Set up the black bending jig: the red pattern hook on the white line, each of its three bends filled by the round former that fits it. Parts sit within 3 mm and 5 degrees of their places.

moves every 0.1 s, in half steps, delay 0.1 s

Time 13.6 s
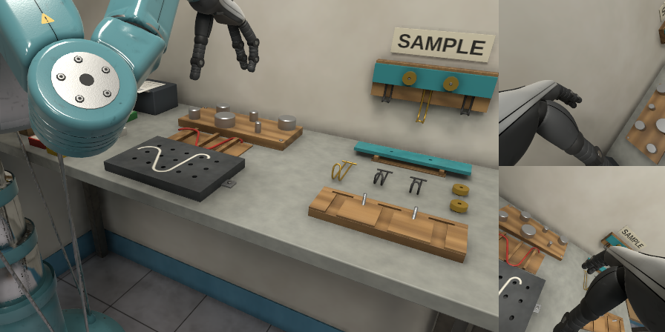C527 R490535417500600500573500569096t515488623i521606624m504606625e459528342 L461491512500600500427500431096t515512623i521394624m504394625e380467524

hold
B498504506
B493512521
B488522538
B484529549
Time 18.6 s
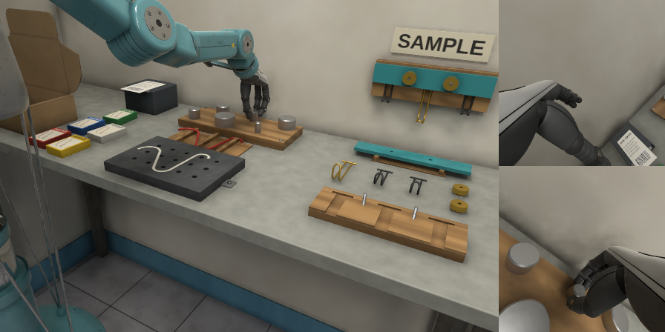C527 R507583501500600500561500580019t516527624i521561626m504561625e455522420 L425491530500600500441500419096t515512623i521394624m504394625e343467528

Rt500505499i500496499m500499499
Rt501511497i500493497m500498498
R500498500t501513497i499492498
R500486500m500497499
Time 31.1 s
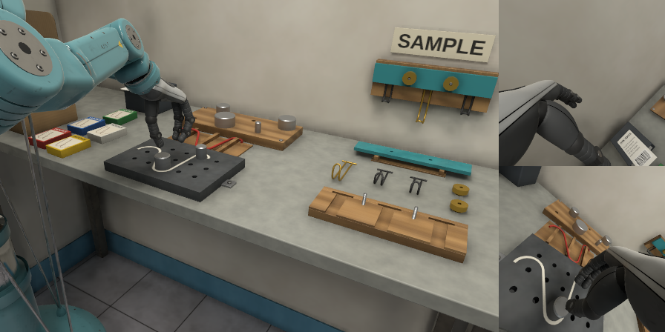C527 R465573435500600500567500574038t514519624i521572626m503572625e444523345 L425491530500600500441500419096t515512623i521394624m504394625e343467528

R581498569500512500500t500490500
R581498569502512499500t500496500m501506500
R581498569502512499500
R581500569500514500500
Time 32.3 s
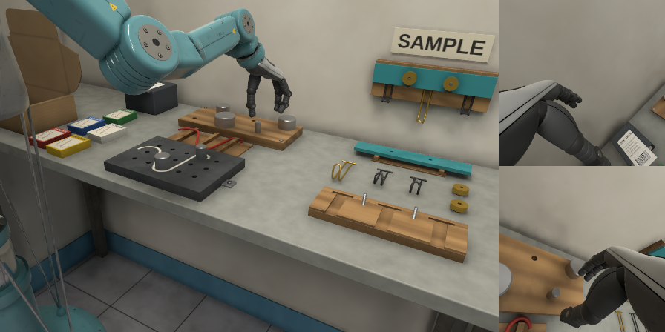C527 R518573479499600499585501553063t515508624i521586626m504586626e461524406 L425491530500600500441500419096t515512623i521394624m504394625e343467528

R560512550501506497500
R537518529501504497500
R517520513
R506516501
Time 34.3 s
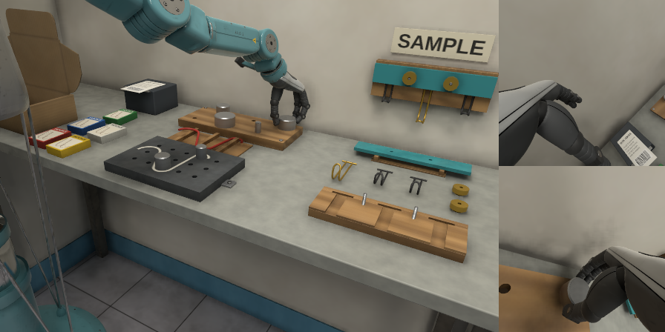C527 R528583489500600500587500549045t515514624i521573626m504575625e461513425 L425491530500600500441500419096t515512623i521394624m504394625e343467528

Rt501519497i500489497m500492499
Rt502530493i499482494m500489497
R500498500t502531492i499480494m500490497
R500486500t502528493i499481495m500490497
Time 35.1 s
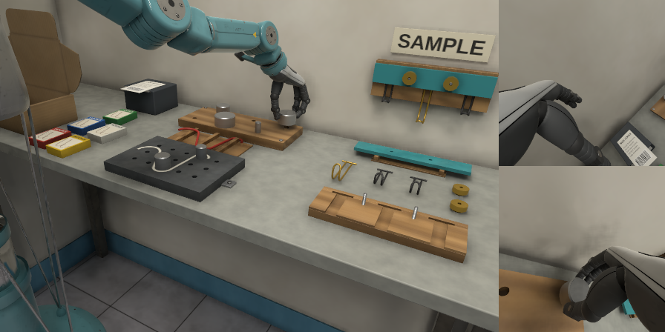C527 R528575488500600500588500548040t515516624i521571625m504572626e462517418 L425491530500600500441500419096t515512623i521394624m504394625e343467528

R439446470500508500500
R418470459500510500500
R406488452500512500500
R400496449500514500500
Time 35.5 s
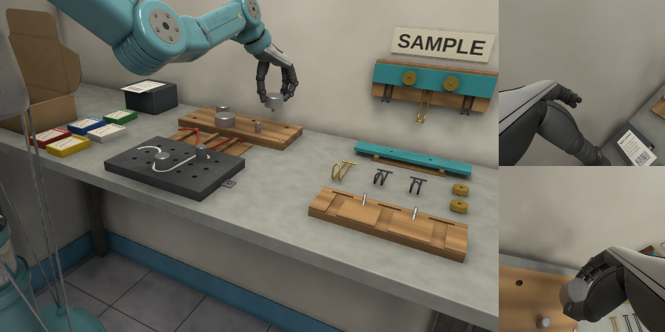C527 R516566482501600500590500544040t515516624i522571625m504572625e460524406 L425491530500600500441500419096t515512623i521394624m504394625e343467528

R400498449500516500500
R400500449499516503500
R398500451499514503500
R398500451498514501500e459528457
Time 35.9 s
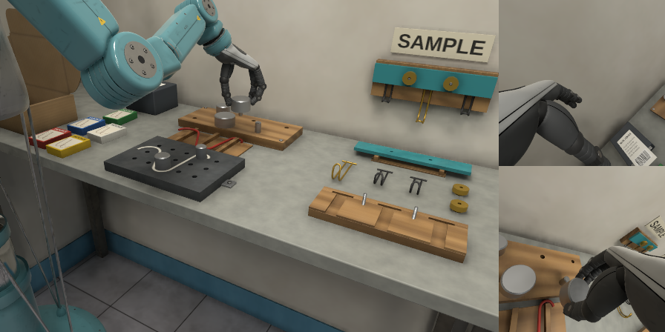C527 R493566470500600500595499532040t515516624i522571625m504572625e450535391 L425491530500600500441500419096t515512623i521394624m504394625e343467528

R398500451498516501500e458524460
R400500449498516501500
R401500451500516500500
R399500452501514502500
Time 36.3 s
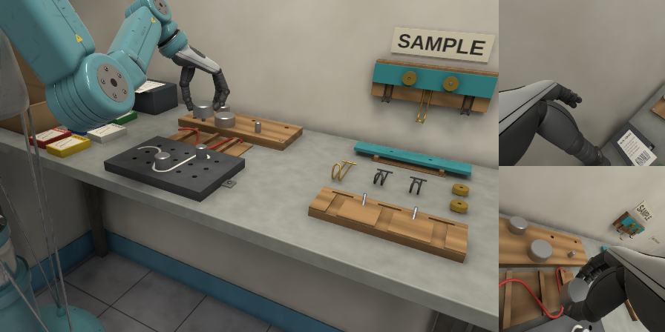C527 R471566459501600500598499522040t515516624i522571625m504572625e440540383 L425491530500600500441500419096t515512623i521394624m504394625e343466528

R399502452499512503500
R408514454498512501500e449514468
R422528462498510501500e455508467
R446542475498508501500e464506473
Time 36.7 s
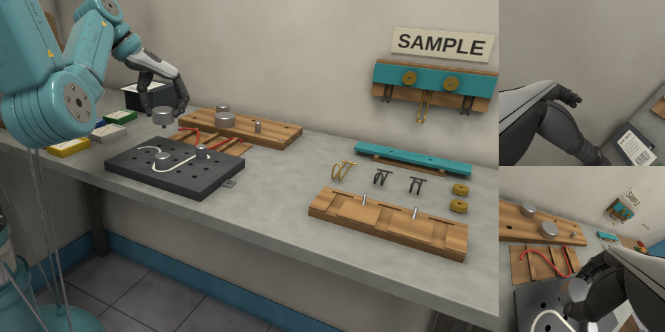C527 R451568449501600501599499512040t515516624i522571625m504572625e429543375 L425491530500600500441500419096t515512623i521394624m504394625e343466528

R473548486498506501500
R490540495
R497524499
R500510500t504532491
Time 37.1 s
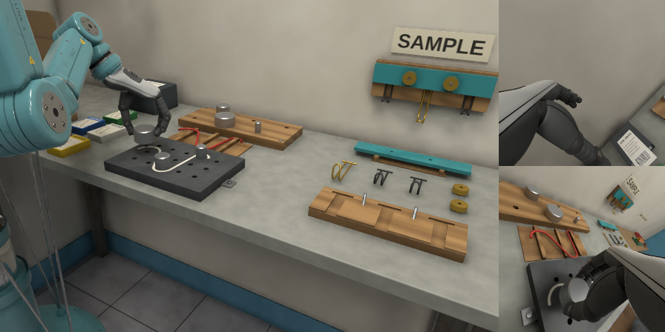C527 R446577446500600500600500509040t515516624i522571625m504572625e425544372 L425491530500600500441500419096t515512623i521394624m504394625e343467528

hold
R500498500
hold
hold
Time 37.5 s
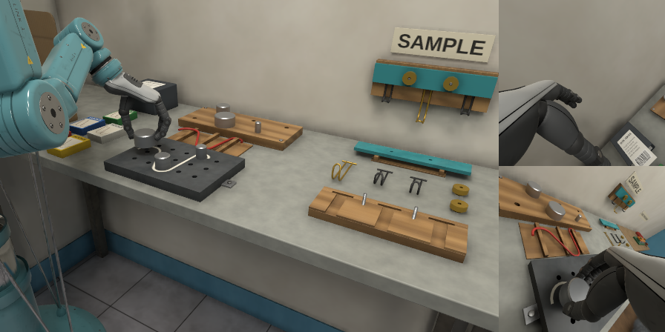C527 R446578446500600500600500509040t516516624i522571625m504572625e425544372 L425491530500600500441500419096t515512623i521394624m504394625e343467528

R501500502497500499500
R502502503
R502506503497500499500
R501508502
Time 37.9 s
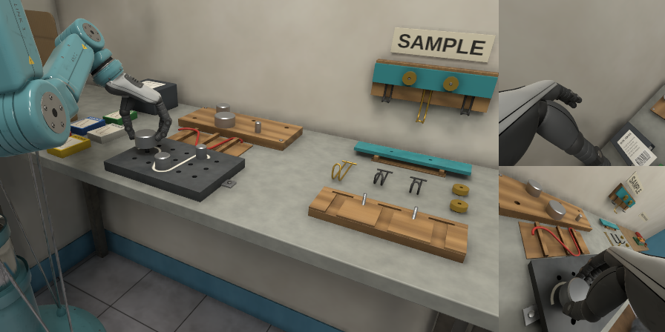C527 R446579447500600498600500509040t516516624i522571625m504572625e425544373 L425491530500600500441500419096t515512623i521394624m504394625e343467528

R500510500
R500510500
R500510500t502531491
R500508500
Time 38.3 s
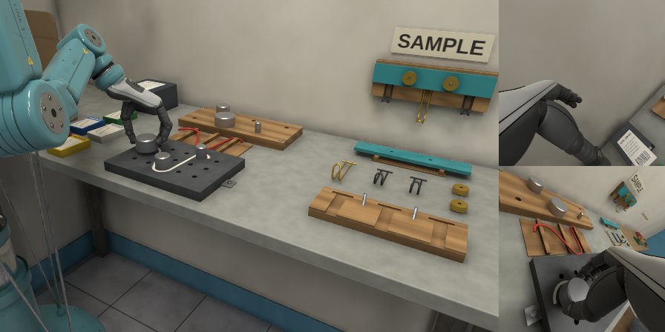C527 R446582447500600498600500509040t516516624i522571625m504572625e424544373 L425491530500600500441500419096t515512623i521394624m504394625e343467528

R500508500
R500506500
hold
hold
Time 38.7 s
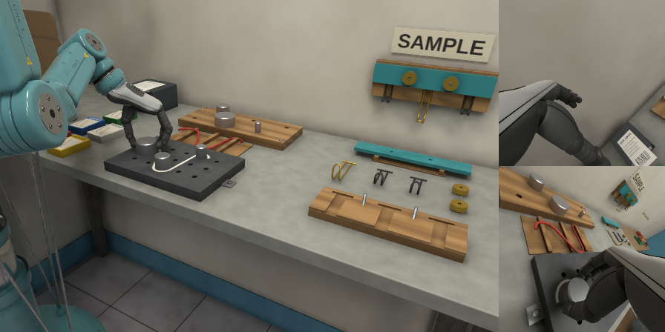C527 R446583447500600498600500509040t516516624i522571625m504572625e424544372 L425491530500600500441500419096t515512623i521394624m504394625e343467528

Rt501524495i499485496m500491497
R498494501t500508499i500495499m500497499
R498484501t500499500i500501500m500501500
R501472502t500499500i500501500
R509462506501502497500t500499500i500502500m500502500
R518460514500502493500t500498500i500503500m500503500
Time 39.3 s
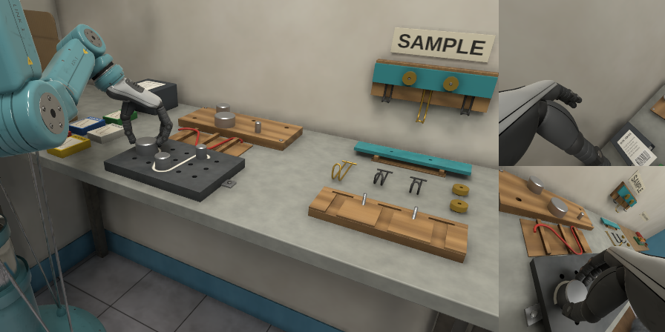C527 R446580447500600498600500509043t516515624i522572626m504573625e424544373 L425491530500600500441500419096t515512623i521394624m504394625e343467528

R536470532500502488500t500494500i500509500m500508500e524500539
R554484549500504486500t499490500i499514500m500513500e531498549
R568496559501504483500t499489500i499516500m500515500e528498556
R572504561503504482500e525496555
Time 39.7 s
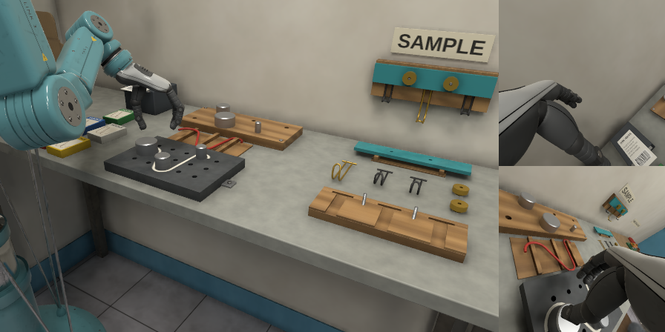C527 R454574453508600498599492507056t516509624i522581626m504581625e429544381 L425491530500600500441500419096t515512623i521394624m504394625e343466528

R567506557503504482500e523494552
R558506551502504485500t500499500e520492547
R542504537501502490500
R527502523501502494500
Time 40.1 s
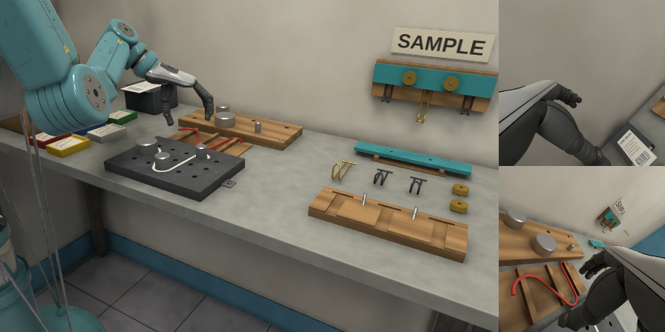C527 R469575466520598499598480504074t515502624i521591626m504591625e434543392 L425491530500600500441500419096t515512623i521394624m504394625e343466528

R514502510
hold
hold
hold
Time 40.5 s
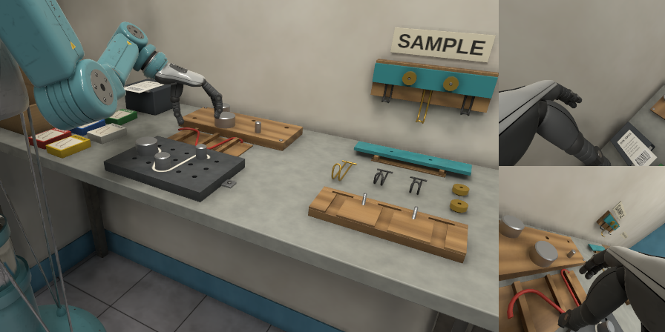C527 R472575469523597499597477503074t515502624i521591626m504591625e435542395 L425491530500600500441500419096t515512623i521394624m504394625e343466528

Ri500501500m500499500
Rt500497500i499504500m500487497
Rt500492500i496509500m500465482
Rt500488499i495512498m501458463
Rt501489499i496509498m502468455
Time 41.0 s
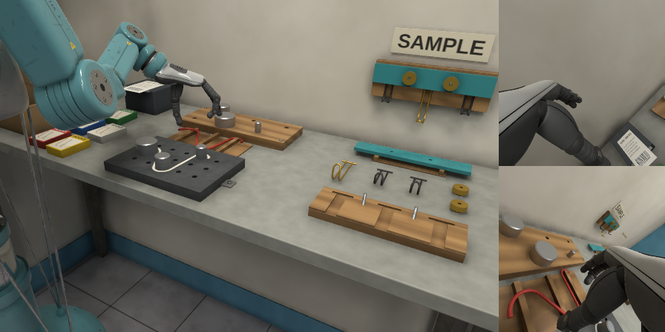C527 R472575469523597499597477503070t515494624i517602625m504557607e435542395 L425491530500600500441500419096t515512623i521394624m504394625e343467528

Rm502486468
hold
Rt500499500m500499495
Rm500500498
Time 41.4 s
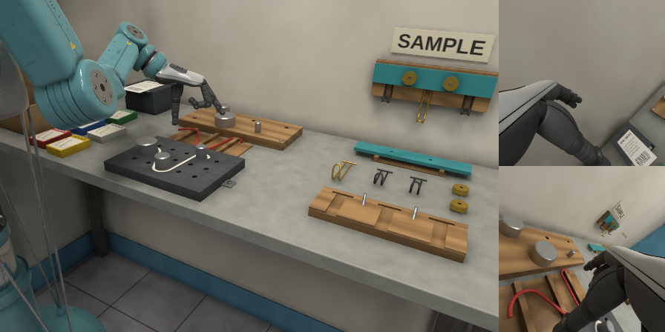C527 R472575469523597499597477503071t516488623i516605624m506543575e435542395 L425491530500600500441500419096t515512623i521394624m504394625e343467528

R500502500t499510501i499495501
R500510500t500513502i500489502
R500516500t500514501i500488501
R498518501i500487495
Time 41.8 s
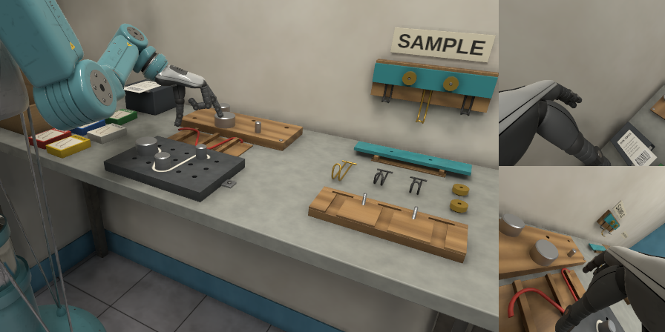C527 R472577469523597499597477503059t515496624i515597626m506544574e434542395 L425491530500600500441500419096t515512623i521394624m504394625e343466528

R498518501t500504499i500489491
R500518500t500501497i500489484
R502518499t500505493i501490487
R500518500t500510485i501490491
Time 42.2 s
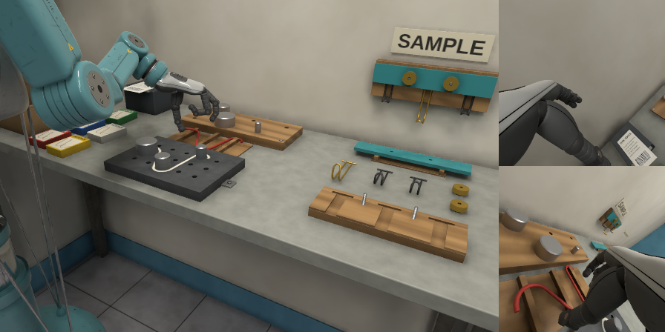C527 R472581469523597499597477503041t516505623i516579611m506544574e433543395 L425491530500600500441500419096t515512623i521394624m504394625e343466528

R500518500t500511484i501490497
R500518500t501511488i501494499
R500518500t501510494i501495500
R500518500t501510498
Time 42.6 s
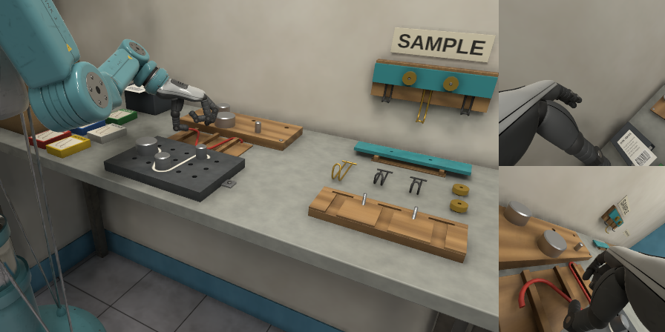C527 R472585469523597499597477503022t516519607i517570607m506544574e433543395 L425491530500600500441500419096t515512623i521394624m504394625e343466528

R500518500t500502499i501494498m500500499
R500518500t500497500i500499500m500500501
R500512500t500501500m500500501
R500506500
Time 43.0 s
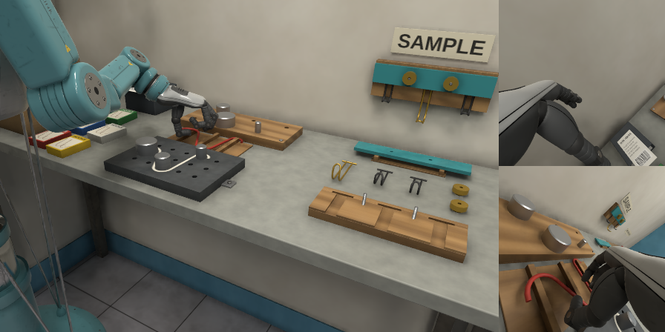C527 R472588469523597499597477503018t517522606i518566607m506544574e432543395 L425491530500600500441500419096t515512623i521394624m504394625e343466528

Rt501504500
Rt501505498i501494498m500500498
Rt501501500i499500500m500500499
R500504500t500504500i500496500
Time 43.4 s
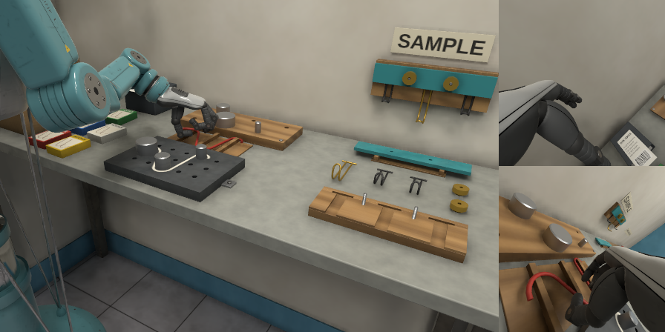C527 R472589469523597499597477503012t517527606i518565607m506544574e432543395 L425491530500600500441500419096t515512623i521394624m504394625e343466528

R501510502t500503501i500496501m500500501
R501514502t500504500
R500516500500498500500t500503500i500495500
R500514500t500503500i500495500
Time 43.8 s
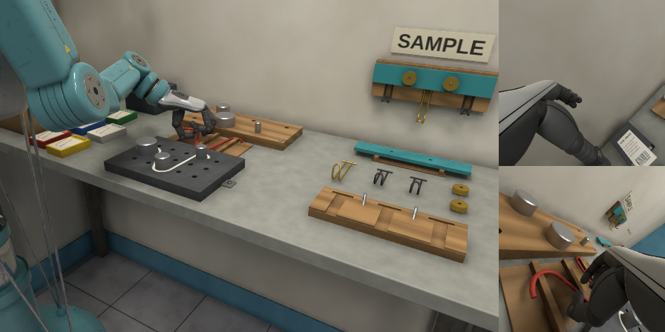C527 R472591469523597499597477503006t518531606i518560608m506543574e431543395 L425491530500600500441500419096t515512623i521394624m504394625e343466528

Rt500503500i501495500
Rt500503500i500495500
Rt500503500i500495500
Rt500503500i500495500
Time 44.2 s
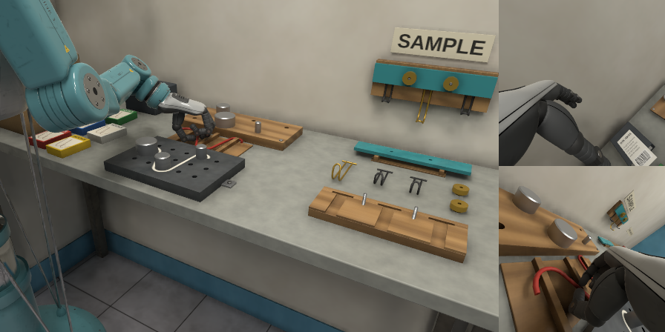C527 R472592469523597499597477504000t517534606i519555608m506543574e431543395 L425491530500600500441500419096t515512623i521394624m504394625e343466528

Rt500503500
Rt500504500i500499500
Rt501506496i502493495m500500499
Rt502513491i503486490m500500497
hold
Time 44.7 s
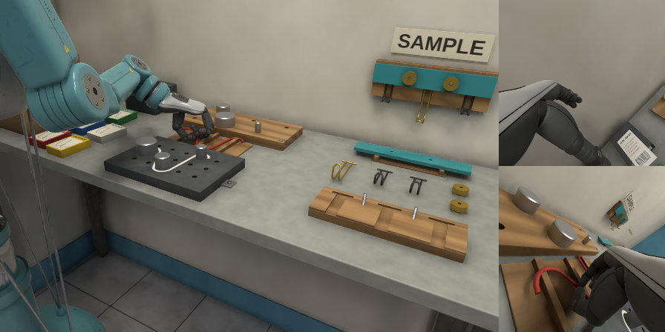C527 R472592469523597499597477504000t518537606i520552608m506543574e431543395 L425491530500600500441500419096t515512623i521394624m504394625e343467528

Rt502515492i502485490m500500497
Rt502515492m500500497
Rt502515491i503484489m500500497
Rt502516490m500500497
Ri504484487m500500497
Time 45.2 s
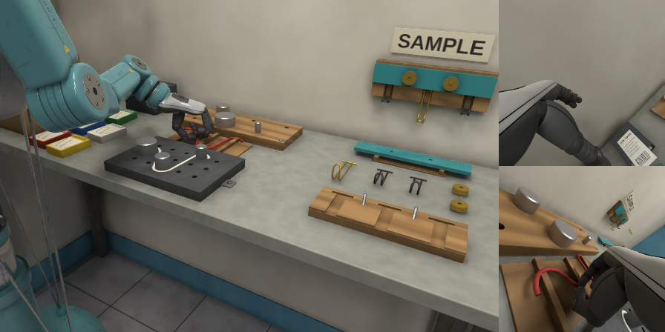C527 R472592469523597499597477504000t518537606i519551608m506544569e431543395 L425491530500600500441500419096t515512623i521394624m504394625e343466528

hold
R500498500t503517489i504483486m500500497
hold
Rt503518489i504482486m500501498
hold
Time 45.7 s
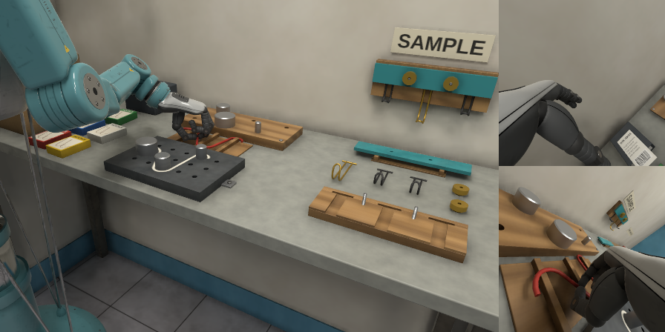C527 R472592469523597499597477504000t518537606i519551608m507544564e431543395 L425491530500600500441500419096t515512623i521394624m504394625e343466528

Rt503519488i505481485m500501498
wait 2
R500492500
R500484500
R500470500e511498498
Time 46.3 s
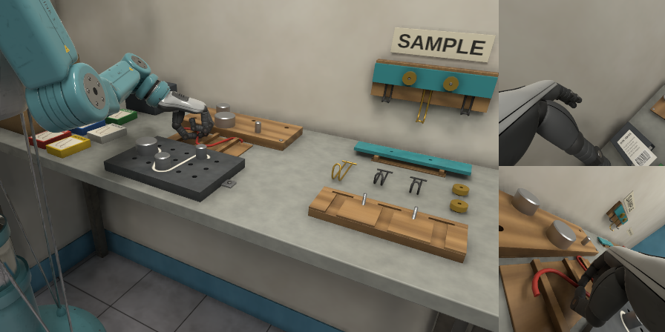C527 R472590469523597499597477504000t517537606i519551608m507545563e432543395 L425491530500600500441500419096t515512623i521394624m504394625e343467528

R498460501e512496497
R498454501
R500454500
R502464499
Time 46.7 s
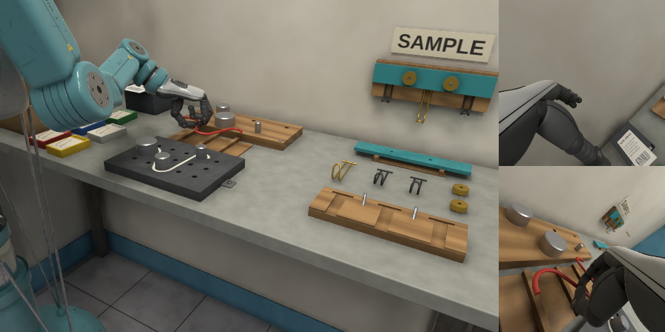C527 R472581469523597499597477504000t518537606i519551608m507545563e434543395 L425491530500600500441500419096t515512623i521394624m504394625e343466528

R501476502
hold
hold
hold
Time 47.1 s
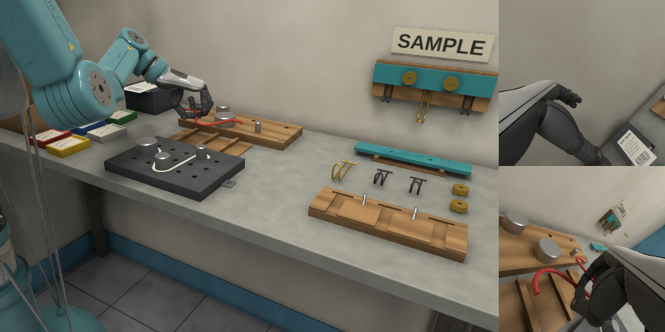C527 R472578469523597499597477504000t518537606i519551608m507545563e434542395 L425491530500600500441500419096t515512623i521394624m504394625e343467528

R495500492502500499500
R487498480503500498500
R479498463504500495500
R471498450506502494500
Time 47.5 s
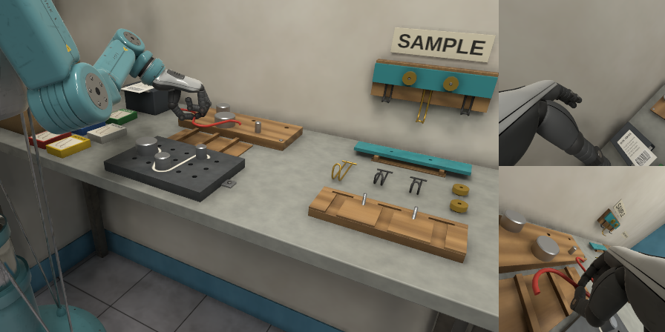C527 R471578466524597501597476503000t518537606i519551608m507545563e433543392 L425491530500600500441500419096t515512623i521394624m504394625e343467528

R462500436507502493500e487502430
R459500427506500494500
R457502423504500495500i505481483
R457502423504502495500
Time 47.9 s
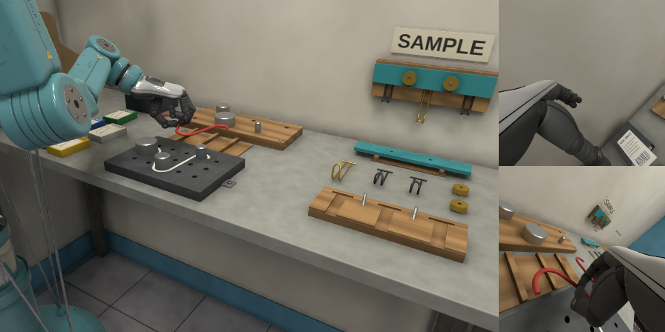C527 R463578452528596505596472502000t518537606i519551608m507545563e430543378 L425491530500600500441500419096t515512623i521394624m504394625e343467528

R460504433
R468506445503500498500e491486444
R478508462e498488463
R488510477
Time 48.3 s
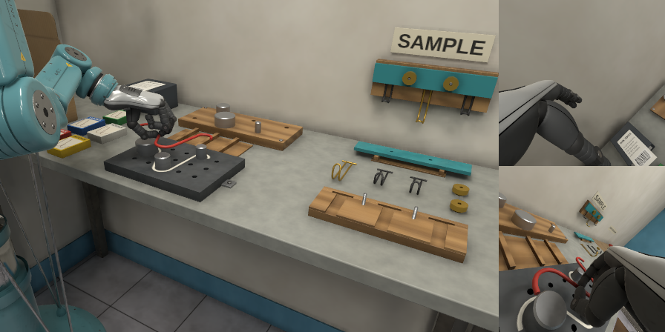C527 R455579439530595508595470501000t518537606i519551608m507545563e427541363 L425491530500600500441500419096t515512623i521394624m504394625e343467528

R494508490
hold
hold
hold
R500506500497500499500
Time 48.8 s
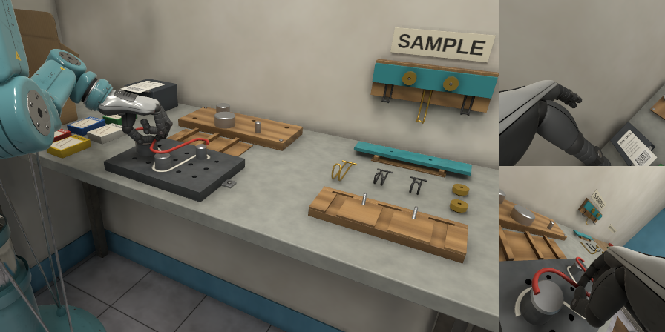C527 R454580437530595508595470500000t518537606i519551608m507545563e426540360 L425491530500600500441500419096t515512623i521394624m504394625e343467528

R500514500
R500518500
R500518500
R500518500499500506500
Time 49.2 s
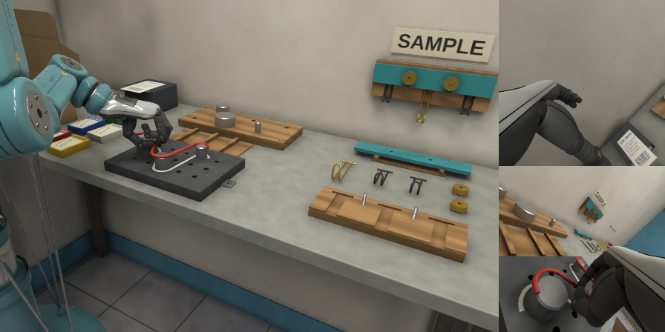C527 R454583437531595507595469501000t518537606i519551608m507545563e426540361 L425491530500600500441500419096t515512623i521394624m504394625e343467528

R500518500497500511500
R503520501494500520500
R504520500490502530500
R503518501492502529500
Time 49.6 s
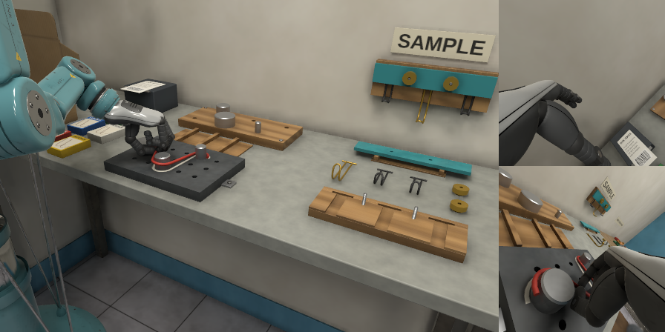C527 R454588437517599502599483501000t518537606i519551608m507545563e426540362 L425491530500600500441500419096t515512623i521394624m504394625e343467528

R500516500494500520500
R500510500497500511500
hold
hold
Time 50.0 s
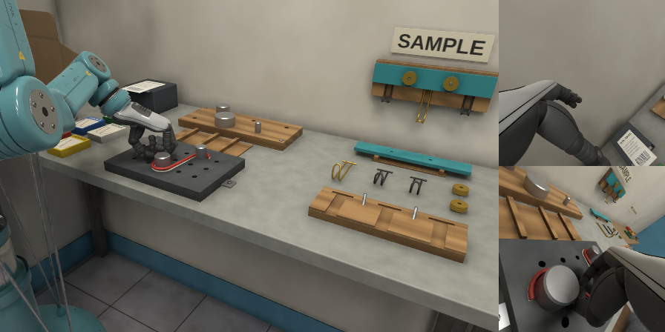C527 R454590437507600500600493501000t518537606i519551608m507545563e427540363 L425491530500600500441500419096t515512623i521394624m504394625e343467528

R500498500t502515492i503485488
R500494500t501505498i501494497
R500482500t500499500i500501500
R502468499t500499500e513496501
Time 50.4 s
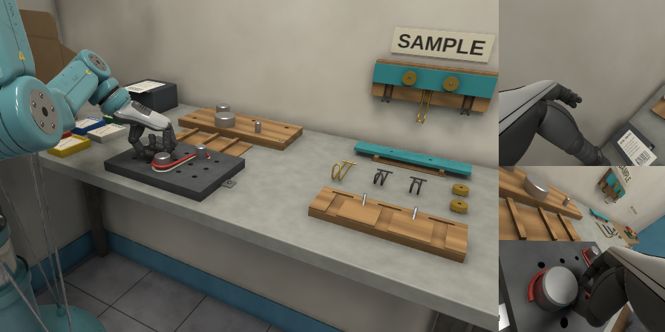C527 R453589437507600500600493501000t518537606i519551609m507545563e427540363 L425491530500600500441500419096t515512623i521394624m504394625e343467528

R504442500t500498500i500502500e518496505
R511422503499500503500t500497500i500502500e521498511
R531416509499500506500t500494500i499509500m500499503e530496521
R555422513500500507500t499490500i498513499m500499506e544494529
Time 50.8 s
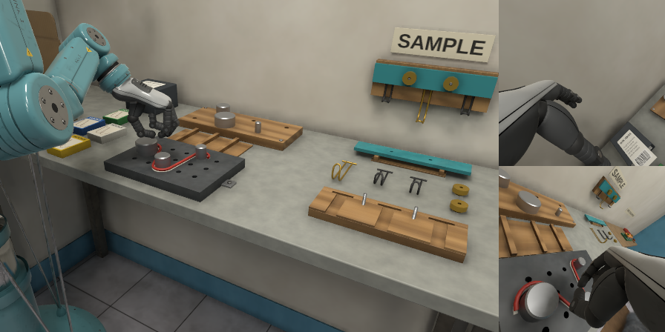C527 R455576437506600500600494501000t518534606i519554609m507545563e430540363 L425491530500600500441500419096t515512623i521394624m504394625e343467528

R572436516500500507500t499486501i498516499e548492531
R576452516500500507500t497487501i498514499m500500506e545490531
R561468514t499493500m500500506e535490523
R539480509t500498499
